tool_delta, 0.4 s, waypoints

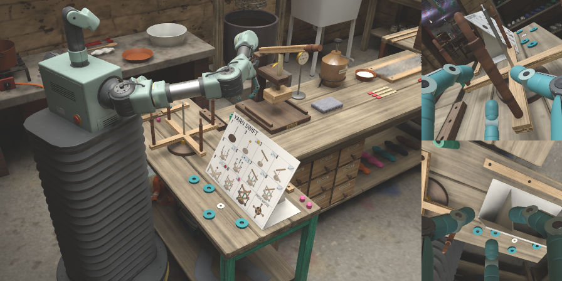R 134 870 1623, -1 100 0, 40 0 -92, 47, tips 0 -31 146, 27 16 147, -27 15 147. L -226 1043 1876, 62 2 -78, -78 -2 -62, 50, tips 0 33 147, 29 -16 146, -29 -17 146. Base. Camera 1959, 0 56 83, 100 1 0

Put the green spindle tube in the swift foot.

R521386577500501500501t500500500i500500499m500500500 L509503431499488551501t500500500i501500500m499499501 B500500500
